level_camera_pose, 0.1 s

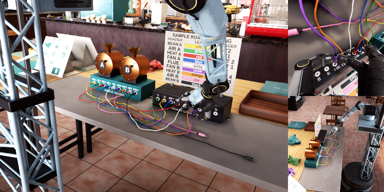R 257 514 1126, -14 78 60, -68 -52 51, 6, tips 0 -16 159, 30 95 176, 0 13 161, -30 95 176. Base. Camera 586, 1 36 93, 100 -3 0
R564629531486578560432448551006t500500500i500500500m500500500r500500500 B500500500

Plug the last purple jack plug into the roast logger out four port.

R566633537480577561430446546000t500515491m500476484
